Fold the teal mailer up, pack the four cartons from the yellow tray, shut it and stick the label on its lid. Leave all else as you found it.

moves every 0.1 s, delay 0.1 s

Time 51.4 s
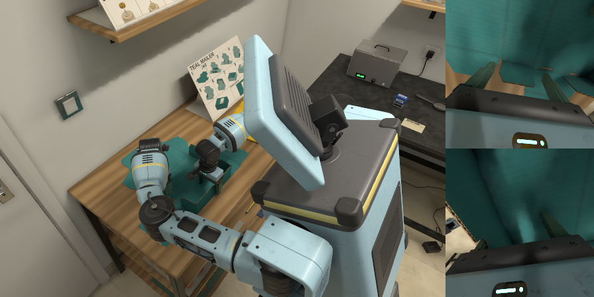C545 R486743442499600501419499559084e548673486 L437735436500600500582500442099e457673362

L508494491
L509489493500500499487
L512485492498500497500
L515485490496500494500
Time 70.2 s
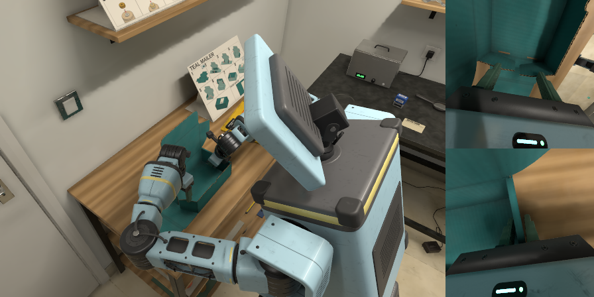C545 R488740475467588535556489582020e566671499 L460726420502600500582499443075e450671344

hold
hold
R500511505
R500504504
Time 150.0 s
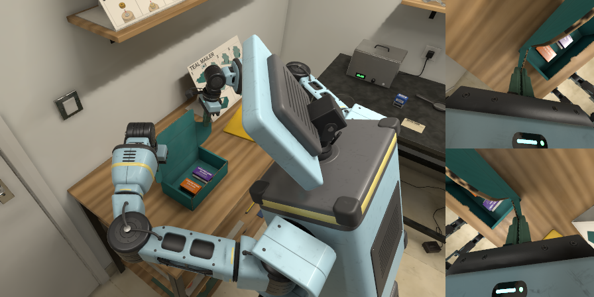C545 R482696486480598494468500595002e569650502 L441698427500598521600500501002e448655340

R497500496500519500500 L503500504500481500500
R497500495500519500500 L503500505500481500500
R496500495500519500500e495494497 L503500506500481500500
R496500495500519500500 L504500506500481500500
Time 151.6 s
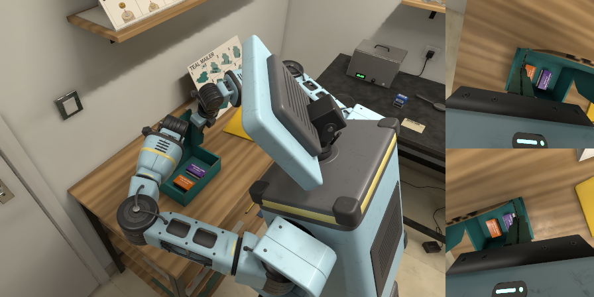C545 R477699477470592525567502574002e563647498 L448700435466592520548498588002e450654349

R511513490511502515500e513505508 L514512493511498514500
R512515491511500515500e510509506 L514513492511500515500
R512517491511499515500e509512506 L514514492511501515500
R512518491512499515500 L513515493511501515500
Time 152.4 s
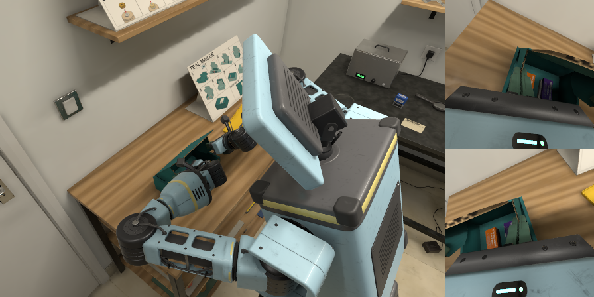C545 R485711471434556551566510575002e568660501 L456713429430555545548490587002e449666345

R506521495512500515500e491526493 L508518497511501515500
R505519496511500513500e491526492 L507517497510502514500
R503513497507500508500e494518494 L506511499506502508500
hold
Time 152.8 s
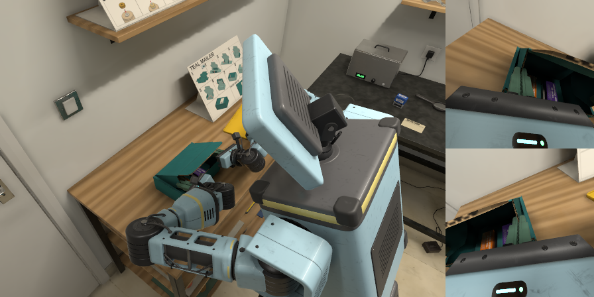C545 R488718469425534557564512576002e565669499 L458720427421534551550488586002e452674348

hold
hold
R500503499501500500530 L503500501499502500530
hold
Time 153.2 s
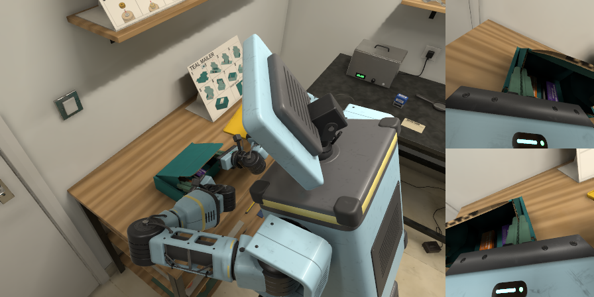C545 R488719469425534557564513576010e565669499 L459720427421534551550488585002e452674348

hold
L500500500
R500500501
hold
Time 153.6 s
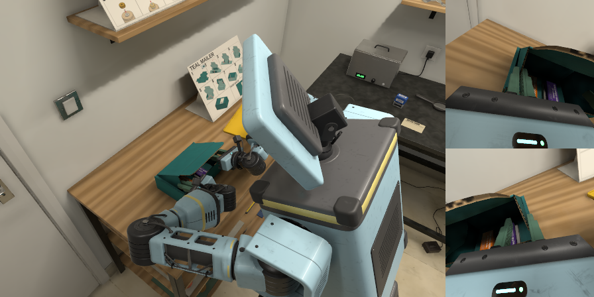C545 R488719469425534557564512576032e565670498 L459720428422535552551488585012e452674348

hold
hold
R502499499501499499500 L502499498500500501500
R512495494503497497500 L510494488496503503500
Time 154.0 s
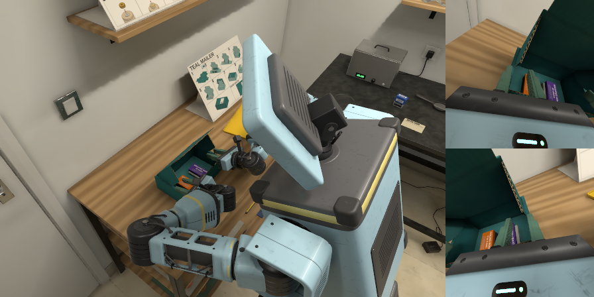C545 R488719469425534557564512576032e565670498 L459720427422535552552488585032e452674348

R522491492505496496500 L516489478492507504500
R524489502500495496500e521484513 L503487473491512500500e488475467
R521489517492496495500e540477520 L484488471491514495500e485464442
R518489526487497496500e555476522 L475488473491515493500e490461429
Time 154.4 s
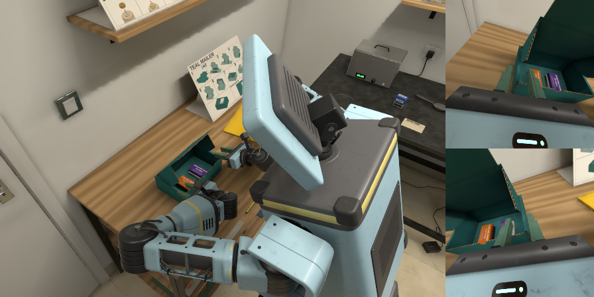C545 R497714470424540551559509580032e575663504 L460715417431542559564498576032e447665334

R516491529485497496500e559478518 L477489476491515493508e499463430
R510494527485497496500e554480512 L483487483491516493500e505466442
R504496523486496496495 L488485491491516494512e508468457
R496498519486495495500 L493484498491515495500
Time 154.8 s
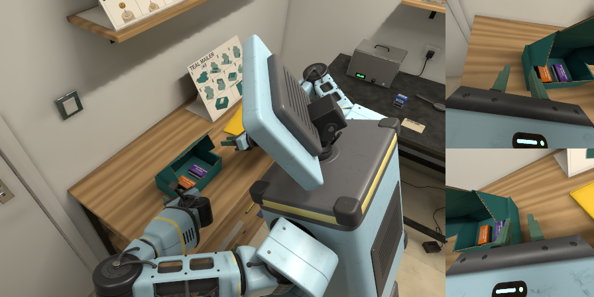C545 R502711481424554537555522580031e597655509 L452709409451556567580500559049e448650308

R491501517486494494491 L496483502490515495511
R487503514487494494500e510493500 L497483504489516495500e507473490
R485503512487494494496e499487499 L498481506490516496510e506477494
R483504510487493494500 L499482506490516496500e505480499
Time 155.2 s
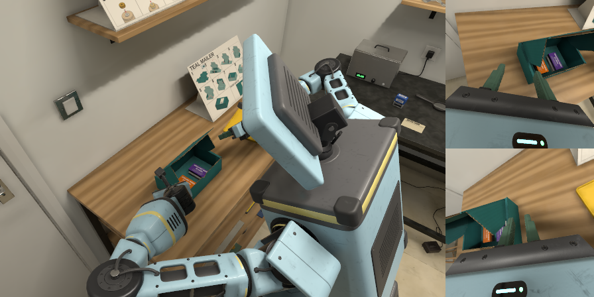C545 R497712488427566518551534579018e602650509 L451701411471569567592502539070e451638303

R483503510487493494495e491486498 L499482505490515496511e504483502
R485503510488494494500e489492498 L499482505491515496500e503486504
R486504509488494495497e488494499 L500484505491514496510e500494506
R486503509489494495500e486497498 L500485505491514496500e499496509
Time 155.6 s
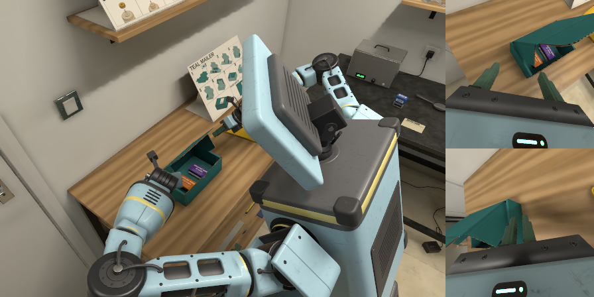C545 R490714492432573499546544577009e598645508 L451693413489578561598500517091e452633305

R486502509490495495500e488504500 L500487504491513496500e498497511
R486502508490495495500e487513500 L500485504492513497510e498497514
R486503509488494494500e484518500 L501485506491514496500e497496519
R484503508487493494491 L503484509490516496507e498493526
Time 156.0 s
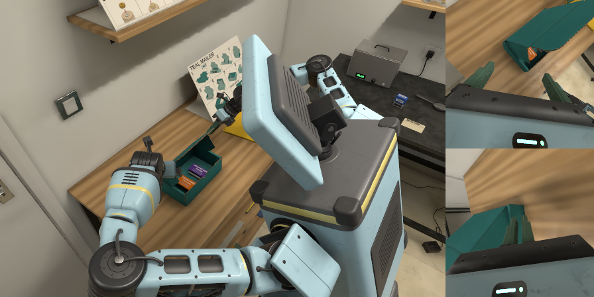C545 R484714497439577481544553573009e591650508 L451687415506586551600495497101e451631311

R481505506487493494500 L505486514490516496500
R478506503487493495500 L509488520490516496500
R475508499487493495500 L516493530490515496500
R473510496488494495500 L521497537491514496500
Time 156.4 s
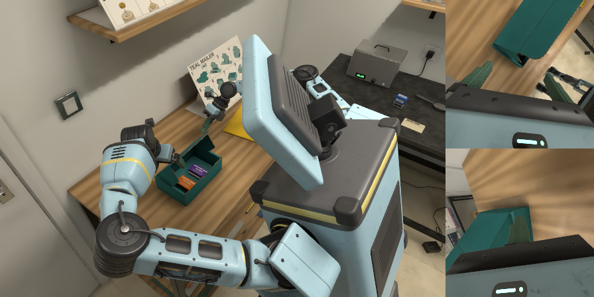C545 R474717498448576460541563565000e577659505 L455682424522592534596487475108e451629329

R474511494490495495500 L521499536492512497500e508499555
R476510494492495496500 L518500532494511498500e511499549
R477510490493496497500 L518500532494510498500e514503550
R477515482495498497500 L521502537493511497500e520508559
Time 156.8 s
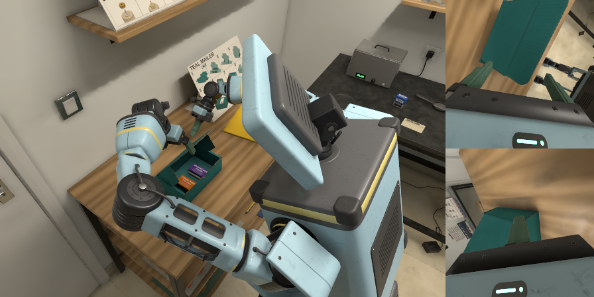C545 R464722495457572445541570559000e557668494 L463681439531593519589479460108e456630352

R477516477497499498500 L523500541492512497500e528511564
R482514478 L519500535493511497500e531511555
R487512482500500500500 L515500526495508498500
R490510484 L512500522496507499500
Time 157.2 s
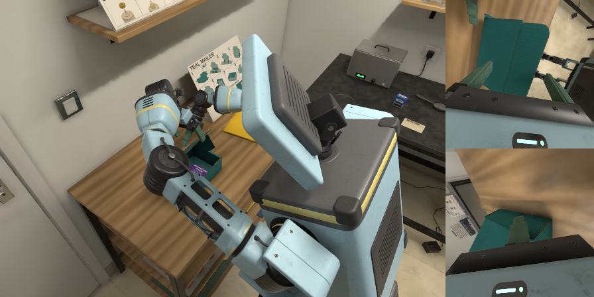C545 R456728485459571442541571557000e546672484 L472681453537593504581470449108e468634376

R491509484 L511500521497506499500
R494506491 L507501513498503499500
L502501504499501500500
hold
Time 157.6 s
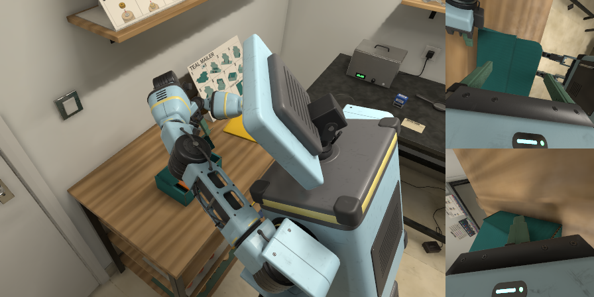C545 R453731481459571443541571558000e544674482 L475681459538592498577467445108e478638387

hold
R503501497 L508516496498500496500
R506502493500501500500 L515531492495501493500
R507502491 L516534491495501494500
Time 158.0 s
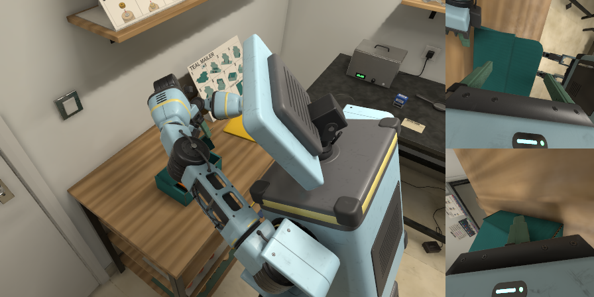C545 R454731479458571443542571557000e547674485 L478688457543590495575461446108e476642386

R507501492500501500500 L513527492498501496500e489509492
R505501495 L513521491
L513517490
L513518490
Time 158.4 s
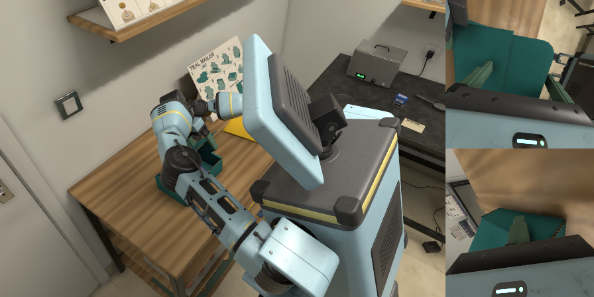C545 R456731477458571444542570557000e551673489 L484698453546589493573458446108e470645382

R500500500 L511518491
L504513497
L497508502500500501500
L493506505
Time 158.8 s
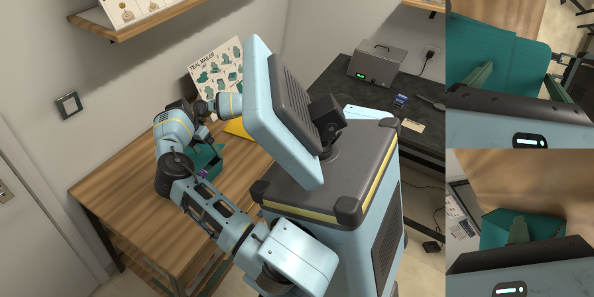C545 R456731477458571443542571557000e551673489 L486703452545589493573459446108e468647380

L493505505500500501500
L493505505502499503500
L494504504504499505500
L493504504505499507500
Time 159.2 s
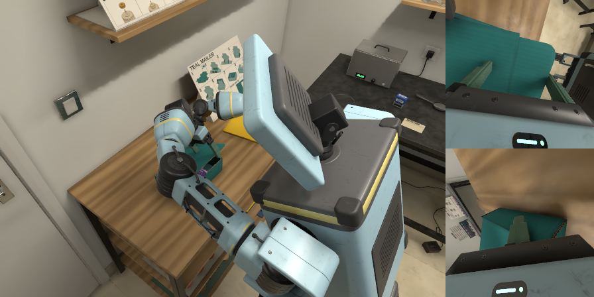C545 R456731478457571444542571557000e551673488 L485704453542590495574462444110e468647380

L493504504506499508500e495489493
L493503505509499512500
L492504505511499515500
L492507505512499517500
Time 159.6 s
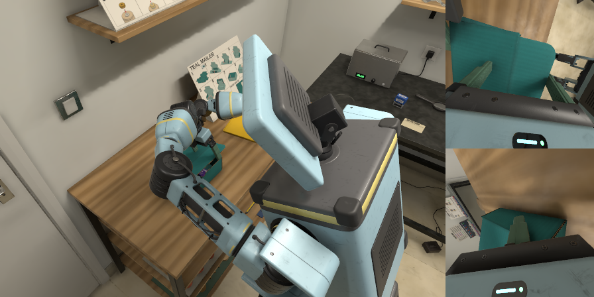C545 R456731478457571444542571557000e551673488 L485705453529595504578479441110e466641375

L492511505513499517500
L491515507513499517500e498483491
L490516507512499516500
L488517508509499513500
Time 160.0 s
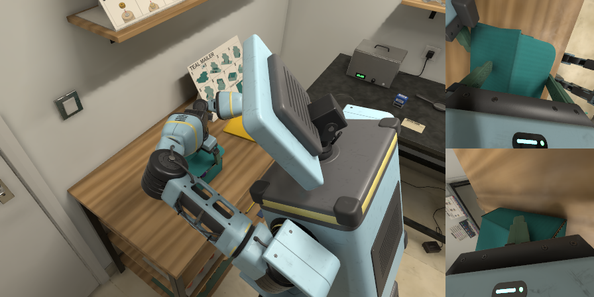C545 R456731478457571444542571557000e551673489 L482710455507597522580508441109e464635371

L487517509507500509490
L488514509508500510484
L490510507509499513490
L494512504509499513490e509487505
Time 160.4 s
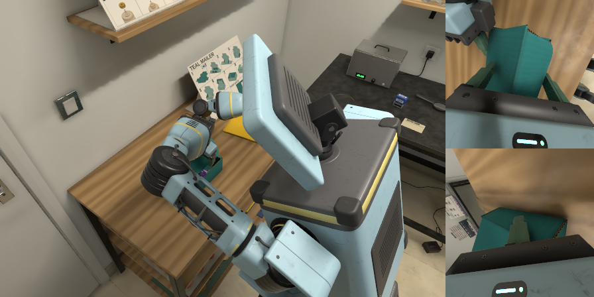C545 R456731478458571444542571557000e551673489 L478714458492594533577527443095e465633372

L493508506509500512490e511487507
L495503504506500507482
L501504500501500502500
L500502500
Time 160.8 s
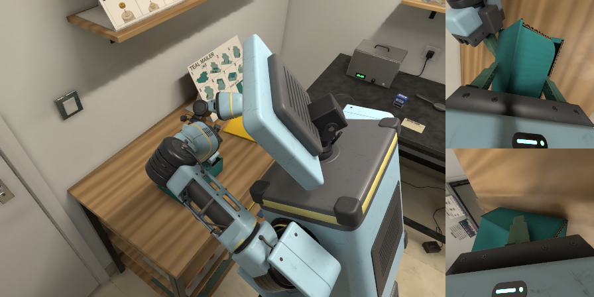C545 R456731477458571443542571557000e551673489 L476716460477587543572545447087e469628374

hold
hold
hold
L502504499498500497497
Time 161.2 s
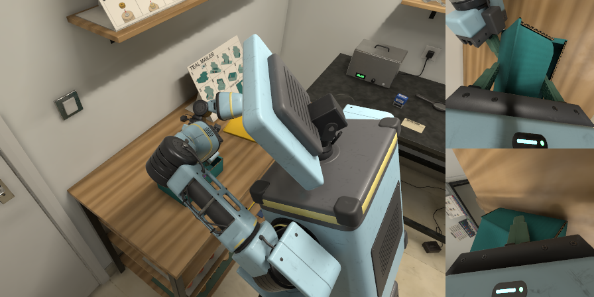C545 R456731477458571443542571557000e551673489 L475715460476587544571546448081e470627374

hold
hold
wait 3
R500501501
hold
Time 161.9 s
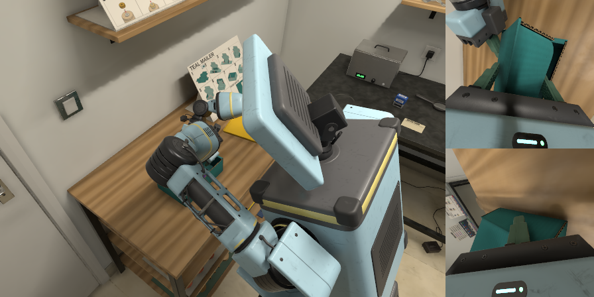C545 R456731477458571443542571557000e551673489 L475715460476587544572546448081e469627374

hold
hold
L505508496493500491490
L508511494488500485500
L509514493486500481500
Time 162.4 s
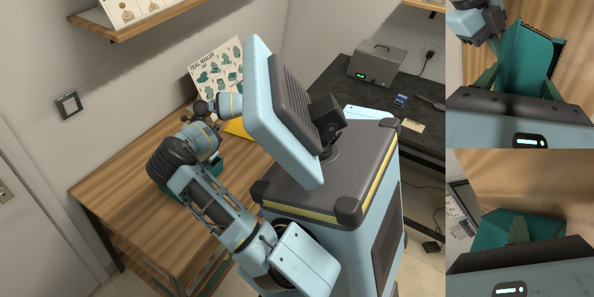C545 R456731477458571443542571557000e551673489 L475714460480589541573542446077e468628373

L511519491484500478507
L512521491484500478500
L511521491486500480503
L513525490487500481500
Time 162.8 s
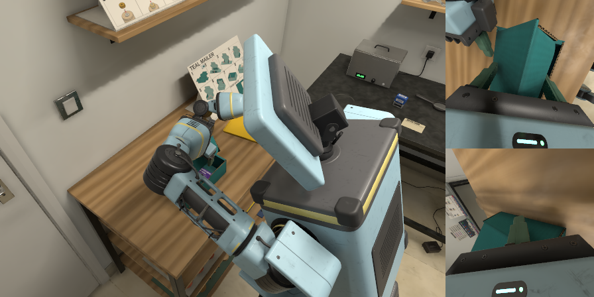C545 R456731477458571443542571557000e551673489 L478717458498596527579518441092e465637374

L509520493490500485500
L506518496493500489500
L504520497494500491500
L504521497494500492500
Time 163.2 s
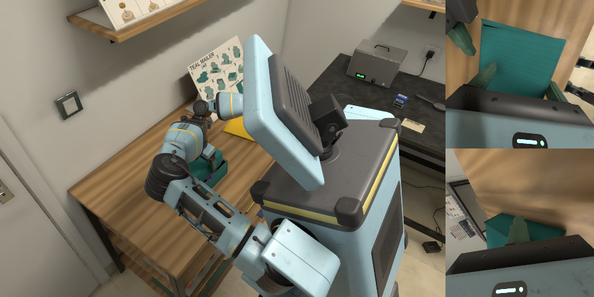C545 R456731477458571444542570557000e551673488 L481720456509598520580505441093e464643374

R498502502
hold
L503520497493500492500
hold
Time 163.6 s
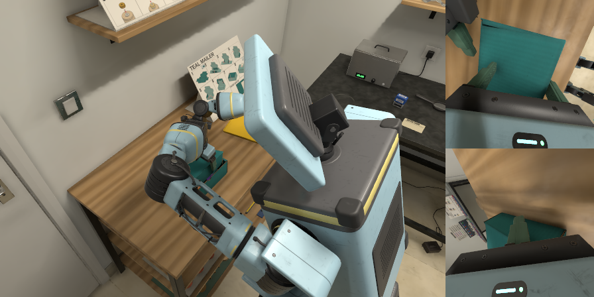C545 R456731477458571444542570557000e551673489 L481721456508597521580506441093e464642374

hold
hold
L505514496493500492508e501513504
L505510494494501493517e500509503
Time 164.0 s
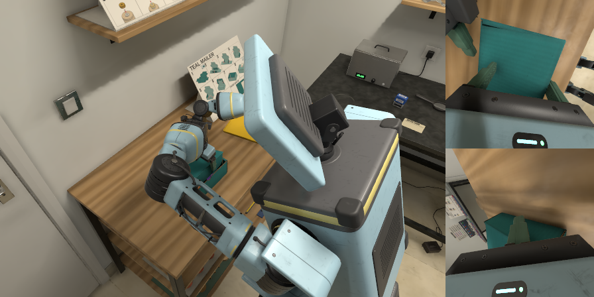C545 R456731477458571443542571557000e551673489 L481721456508598521580506441093e465642374

L505505494495502493500e499506501
L502496497498502496500e498502498
L502495498e499501499
L502497499498500498500
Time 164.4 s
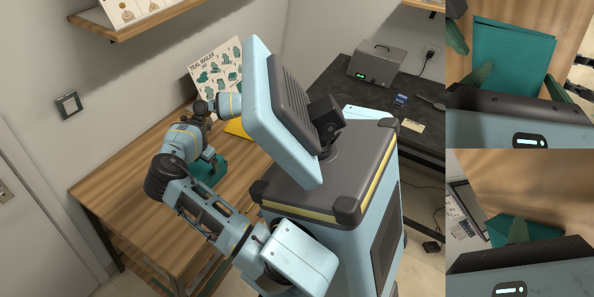C545 R456731478458571443542571557000e551673489 L482721455512598518579502439110e464642374

L501501499496500495500
L501502499494500492500
L501504499494500491500
L501505499494500493500
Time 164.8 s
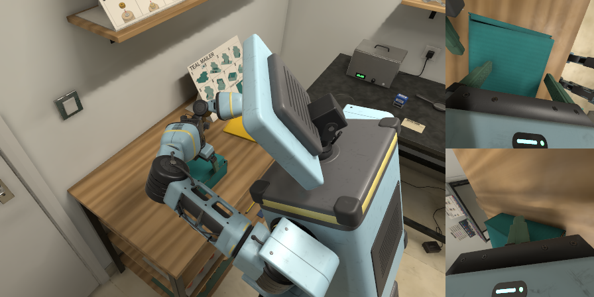C545 R456731477458571443542571557000e551673489 L482721454521597511579490439110e464646375

L501509499495500495500
L501510500497500496500
hold
hold
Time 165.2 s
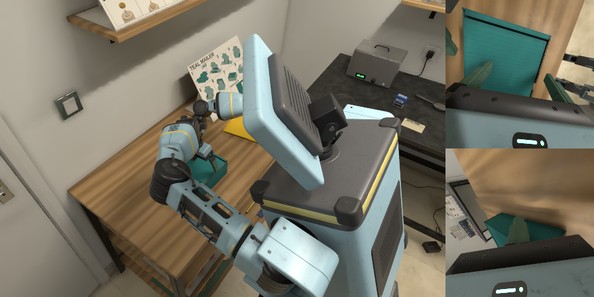C545 R456731477458571443542571557000e551673489 L482722454525596507578484440110e465649377

hold
R505487515500501500500 L503497497501500502488
R511472529500503500500 L506489495503499505480
R518466536 L505484495503496505500e497477491
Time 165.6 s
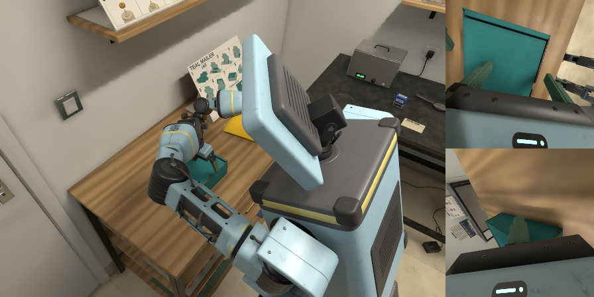C545 R458725484457571444543570556000e555670492 L483720453521597510579489440094e464645375

R526472535 L501486497502493504491e500480495
R532482534503498501500 L498491499500492502500e501486496
R535491532508496502510 L495493500499491501496
R536501524512494502507 L495496500499490501500
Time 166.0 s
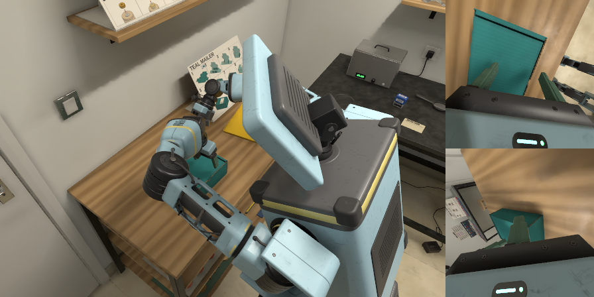C545 R472717498457574448541568561000e567665501 L483716452516598513586493450081e464639373

R532500517515493503508 L495494501499490501497
R530504512516492504500 L495497500499490500500
R529504512516492504503 L494497501499490500500
R529503512516493503500e532488509 L494498501498491500500
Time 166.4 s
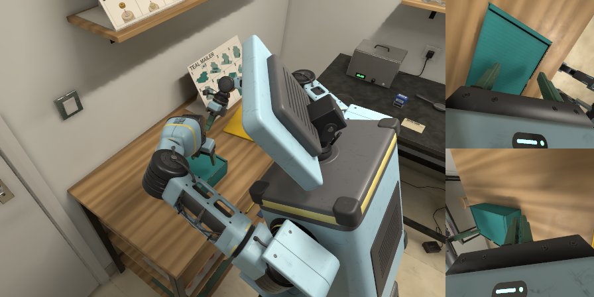C545 R485718504457582462530553580008e583661507 L480714453513598514593493464078e465637373

R529502511517493503500e532486507 L495497501498491500495
R529503511516492504500e531491506 L495497501498490501500
R529503512516492504504e533492504 L494497501499490501497
R529502512516493503500 L494498501499490500500
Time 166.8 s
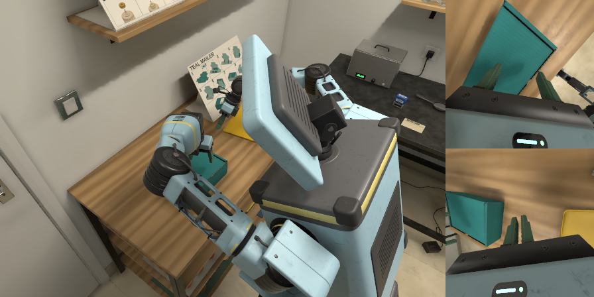C545 R498719509456587479518532593012e597656509 L478713453510599513597493478070e466635373

R528501512516493504500 L494497501499490500497
R528503511516492504500 L495499500498490500500
R528501512516492503505 L495496501498490500497
R528500512516493503500 L494496501498491500500
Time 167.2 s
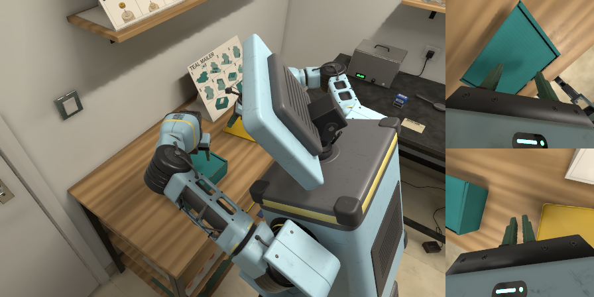C545 R510719515452588496506508599017e611655509 L476711454508599512599492493064e467634374

R528501511517493504500 L494497501499491500497
R528502511517492504500 L495498501499490500500
R528501511516492504504 L495497501498490500497
R528500511516493504500 L495497501498490500500e505494502
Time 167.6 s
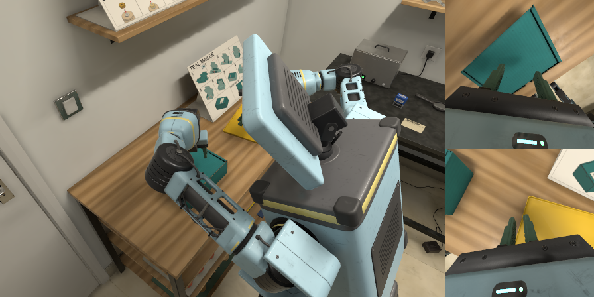C545 R522719520447584512495483598021e627656506 L473710454507599511599492508058e467633375

R528500512516493504500 L494497500498490501500
R527500512516493504500 L494497500499491501500
R527500511516493504504 L494497501499491500495
R527500510516493503500 L494498501498490500500
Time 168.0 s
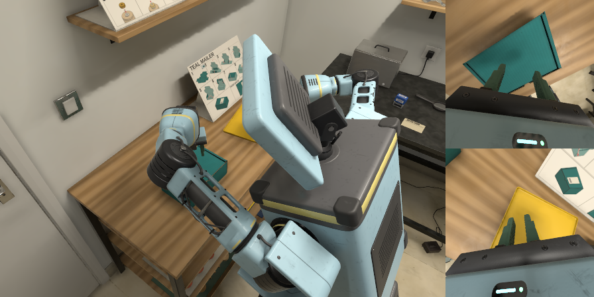C545 R534719525440576526487458590025e642658500 L471708454505599510597493522053e469632376

R527500511516493504500 L495498500498490500497
R527500511517492504500 L495497501499490500500
R528500510517492504504 L495497501499491500497
R528498511516493504500e529505477 L495497500498491500500
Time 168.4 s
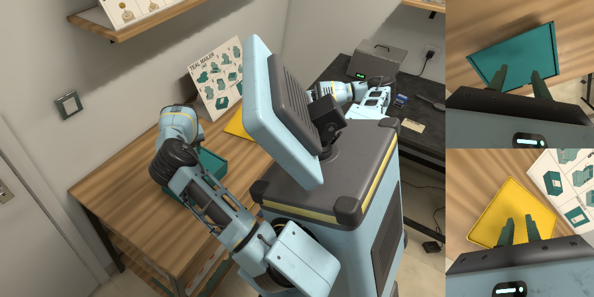C545 R547719529433564537480436574029e655659492 L469707455503600508593494537047e470631377

R528498512516493504500e527506476 L494497500498490500497e504498505
R529497515516493504500 L494497501499490500500
R531494519516493505503 L494495502499490501497
R535494525515493504500 L495500500498490500500
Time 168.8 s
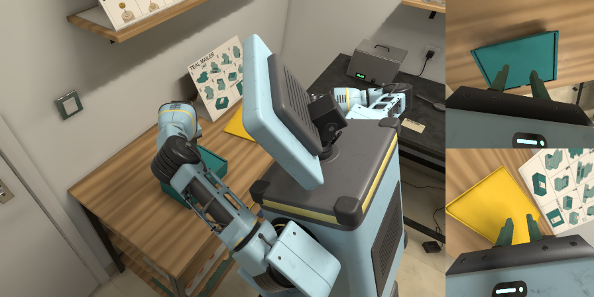C545 R560718536425550544477419554032e666661482 L466706455502600506586495550041e471631378

R536489532514494503500 L495497501498491500497
R536486536512495503500 L494496501499491500500
R534484539510496503500 L495497500499490501500
R533484540509496502500 L495497500498490501500
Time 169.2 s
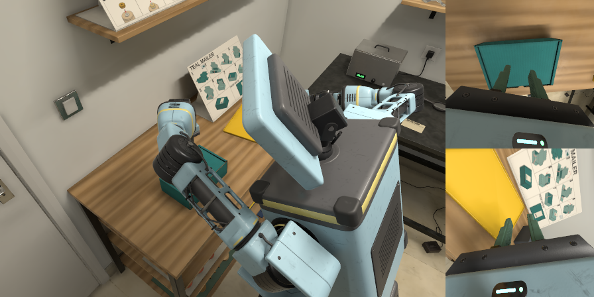C545 R575712550420539546477410536032e669655478 L464704455501600504578497563038e472631379

R533484540508496502500 L495497501498490500495
R533484540508496502500 L494497501498490500500
R533484539509497502500 L494497501499490500497e500504501
R533484539509497502500 L495497501499491500500e500505503
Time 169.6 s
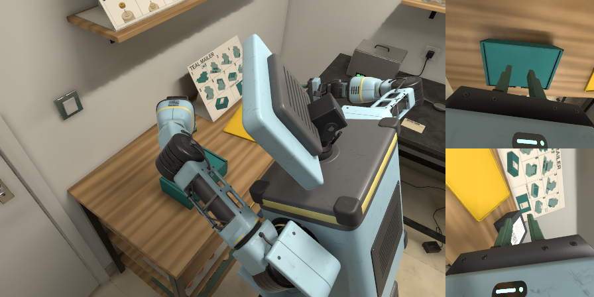C545 R590705567416531545478405523032e667652481 L461703456500600502568499574030e473632381

R530484536508497502500 L495498500498491500500
R519490523505498502500
L499500500500498500500
hold
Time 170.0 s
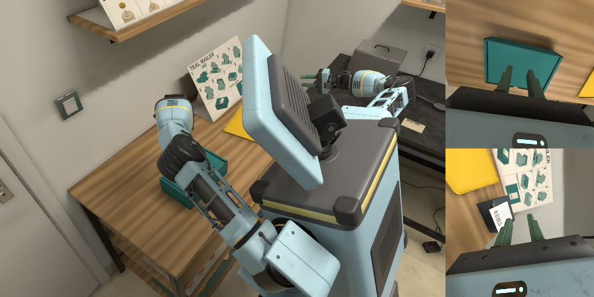C545 R599701577414525544479403515032e663654485 L460702456500600500561500579030e474633381

hold
R499519505500500500500
R498538509500499500500
R497545511
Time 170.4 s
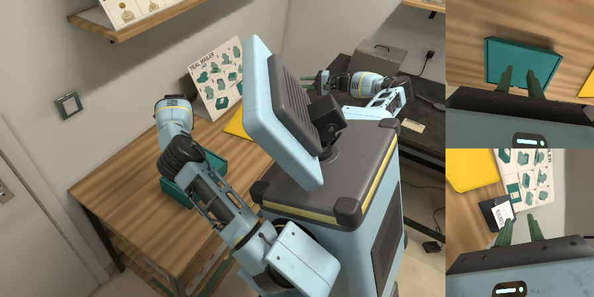C545 R598709579414525544479403515032e659657489 L460702455500600500561500579030e474633381

R496541511
R492531511500499499500
R488520511
R486512511
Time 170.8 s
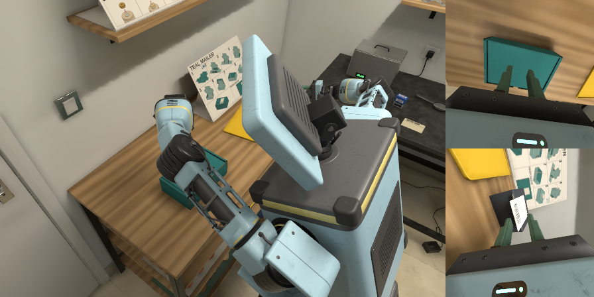C545 R595723584413525542479403515032e646664498 L460702456500600500561500579030e474633381

R487507510
R492503506
hold
hold
